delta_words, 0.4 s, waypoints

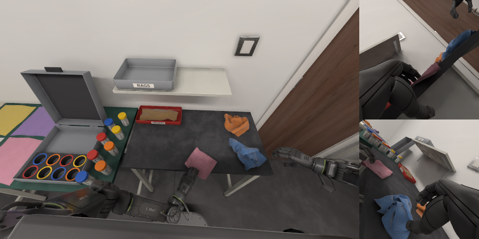R 460 603 244, -40 87 30, -69 -50 52, 40, tips 13 13 105, 17 66 105, 3 66 105, -11 66 102, -23 68 92. L 75 725 204, 41 64 65, -35 77 -54, 60, tips 12 -3 104, 17 -76 106, 3 -76 105, -10 -76 102, -23 -77 91. Base. Camera 709, 0 78 63, 100 0 0

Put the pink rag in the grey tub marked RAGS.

R right 0 close 1t500500500i500500500m500500500r500500500l500500500 L up 4 away 1 tipaway 0 close 12t500493500i500505500m500506500r500507500l500507501 B500500500
